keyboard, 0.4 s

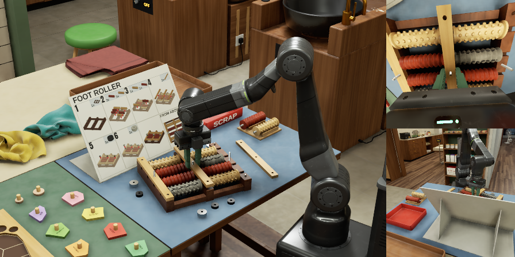R -7 1096 1749, 0 100 0, 91 0 41, 24. Base. Camera 1168, 0 48 88, 100 1 0

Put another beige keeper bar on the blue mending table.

> d26 r38 w21 x10
